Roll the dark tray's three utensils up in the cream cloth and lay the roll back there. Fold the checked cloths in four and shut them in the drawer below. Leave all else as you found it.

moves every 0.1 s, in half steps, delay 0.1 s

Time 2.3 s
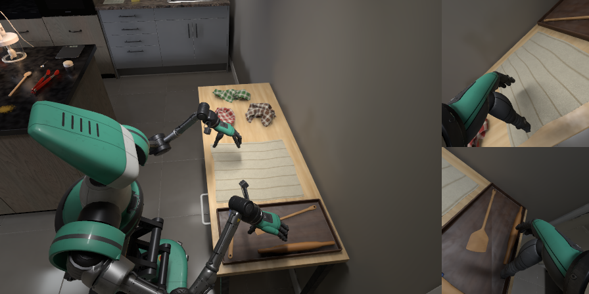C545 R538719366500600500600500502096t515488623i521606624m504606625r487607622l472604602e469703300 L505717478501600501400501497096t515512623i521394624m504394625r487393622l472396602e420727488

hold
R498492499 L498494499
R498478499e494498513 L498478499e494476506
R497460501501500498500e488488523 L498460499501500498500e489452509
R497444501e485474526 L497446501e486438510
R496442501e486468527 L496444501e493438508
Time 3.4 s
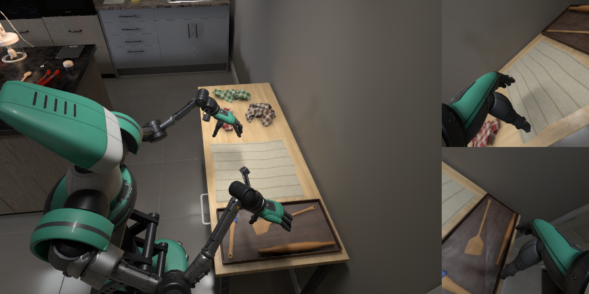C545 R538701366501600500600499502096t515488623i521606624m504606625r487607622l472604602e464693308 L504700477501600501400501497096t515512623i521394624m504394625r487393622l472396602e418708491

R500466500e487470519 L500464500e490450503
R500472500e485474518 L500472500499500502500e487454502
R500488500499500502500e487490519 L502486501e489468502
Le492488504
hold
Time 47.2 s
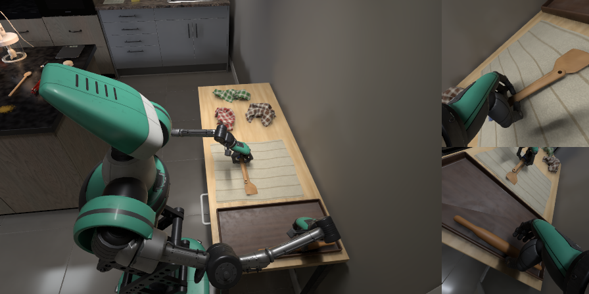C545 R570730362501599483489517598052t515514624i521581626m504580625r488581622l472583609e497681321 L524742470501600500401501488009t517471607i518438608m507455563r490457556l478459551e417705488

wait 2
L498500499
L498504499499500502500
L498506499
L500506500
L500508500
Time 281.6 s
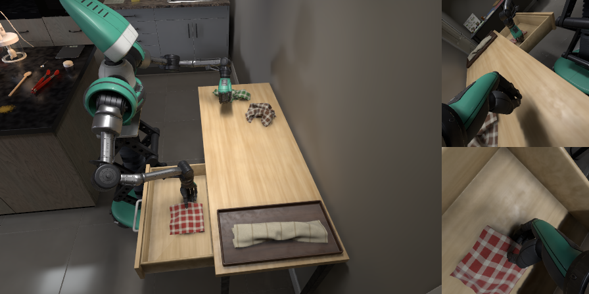C545 R456772431507579440491561579029t515525624i521568625m504569626r487569622l472571609e390689404 L500724578500600500505500600000t514458623i522449626m504450625r488449622l472447609e425685620

R498474538512502501500m500499499
R500464532516506501500m500498499
R499456522518508501500
R499450516520508501500
R498450506520512501500
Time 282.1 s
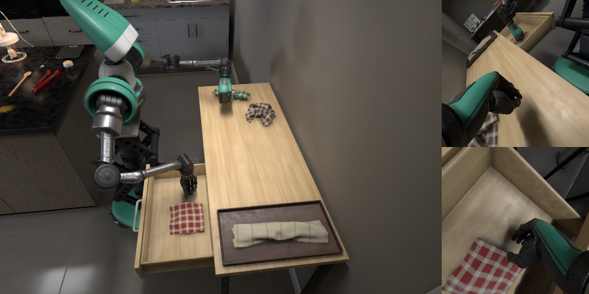C545 R455765440504585448493552585028t515525624i521568625m504569625r487569622l472571609e390688403 L500724578500600500505500600000t514458623i522449626m504450625r488449622l472447609e425685620

R498450500520516499500
R498452496518518499500
R498452494520518499500
R500450492520520499500
R500448492520520497500
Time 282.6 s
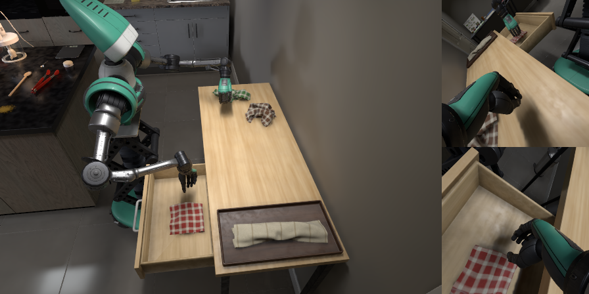C545 R455753441499593464505536593028t515525624i521568625m504568625r487569622l472571609e384682401 L500724578500600500505500600000t514458623i522449626m504450625r488449622l472447609e425685620

R497448490518518497500
R497452486518518499500
R497460486514514499500
R499472490510510499500
R500484494
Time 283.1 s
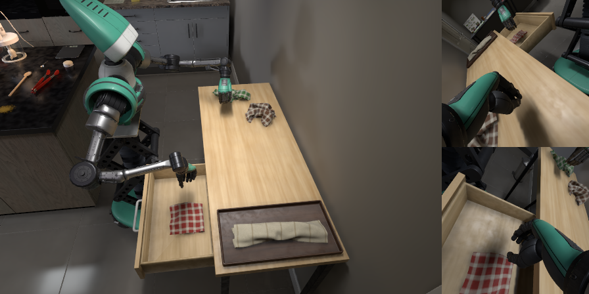C545 R454740439497598481521520596028t515525624i521568625m504568625r487569622l472571609e374686404 L500724578500600500505500600000t514458623i522449626m504450625r488449622l472447609e425685620

R500496498502502502500
R500500500
hold
hold
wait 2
R502500502
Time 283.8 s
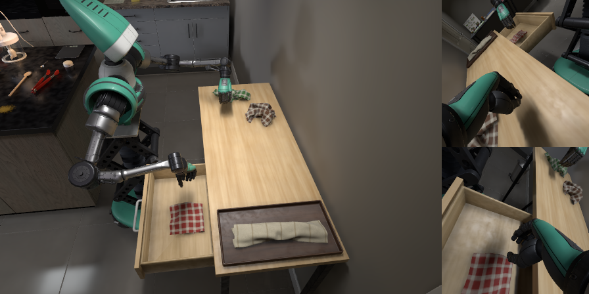C545 R454739438496598483523517596028t515525624i521568625m504568625r487569622l472571609e373686404 L500724578500600500505500600000t514458623i522449626m504450625r488449622l472447609e425685620

hold
hold
hold
R497504490502496500500t500497500i500503500m500503500r500503500l500503500
R497512478504492498500t500491500i500509500m500509500r500509500l500509500
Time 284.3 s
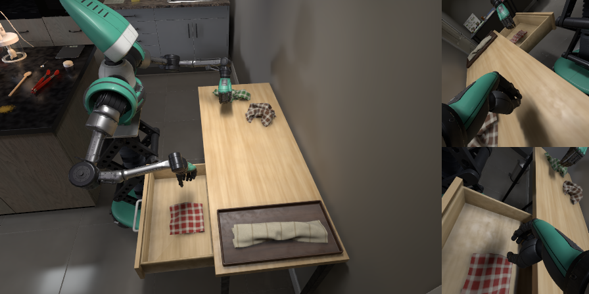C545 R454739439496599483523517596028t515525624i521568625m504568625r487569622l472571609e373686404 L500724578500600500505500600000t514458623i522449626m504450625r488449622l472447609e425685620

R496520468506488498500t500486500i500514500m500514500r500512500l501511500
R496524462508486500500t500483500i500517500m500516500r500513500l500517499
R498528460508484500500t500483500i500516500m500516500r500515500l500516498
R498530460508484500500r500512500
R496532464508482500500
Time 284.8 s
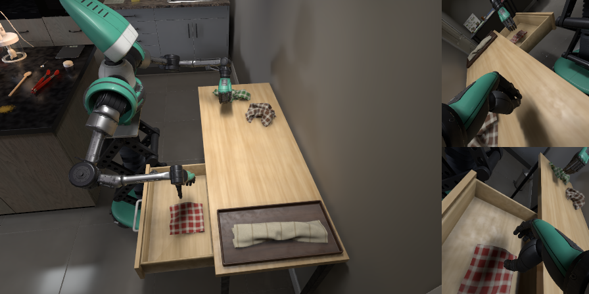C545 R454744431498599489513512598064t515507624i521587626m504586625r487585622l472590609e373687404 L500724578500600500505500600000t514458623i522449626m504450625r488449622l472447609e425685620

R496532466508482500500
R498534470508484500500r500501500
R499534472508484500500
R499536476508484500500
R499536478508484500500
